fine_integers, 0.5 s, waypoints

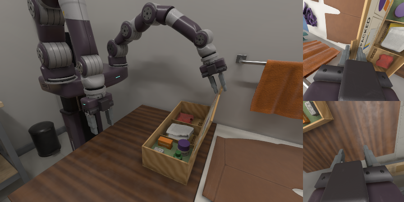R 334 -229 226, 4 0 -100, -12 -99 0, 60. L 686 126 324, 44 1 -90, -90 -2 -44, 26. Base. Camera 723 -531 532, -46 79 -41, 87 50 -1
33413,-22940,22609,-31324,1946,-626,6036,68601,12623,32368,-19864,19407,-4537,2576,0,0,0

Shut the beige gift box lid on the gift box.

33414,-22952,22606,-31323,1946,-626,6036,67500,12599,32611,-19702,19420,-4665,2576,-2,1,0
